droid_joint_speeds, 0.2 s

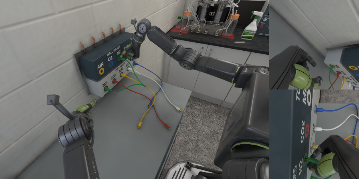R joints 85 8 -32 48 41 -98 138, 711 -115 284, 55 66 -52, -6 -59 -81, 2, tips 15 34 125, 16 59 126, 7 45 63, -10 43 56, -22 41 51. L joints 119 68 -116 99 -70 36 -79, 575 252 284, 32 -91 -26, -68 -42 60, 17, tips 15 -24 124, 15 -69 125, 7 -43 74, -10 -40 66, -21 -39 59. Torso joints 417. Base. Camera 191 441 694, 47 -59 -66, -80 -59 -4

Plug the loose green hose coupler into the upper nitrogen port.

[-0.04, 0.04, 0.01, 0.10, 0.01, -0.04, 0.02, 1.00, -0.025, -0.135, 0.055, -0.029, 0.140, 0.065, 0.000, 0.000, 0.000, 0.000, 0.000, 0.000, 0.000, 0.000, 0.000, 0.00, 0.00, 0.00, 0.01, 0.00, 0.00, 0.01, 0.83, 0.000, 0.000, 0.000, 0.000, 0.000, 0.000, 0.000, 0.000, 0.000, 0.000, 0.000, 0.000, 0.000, 0.000, 0.000, 0.000, 0.000, 0.000, 0.00]
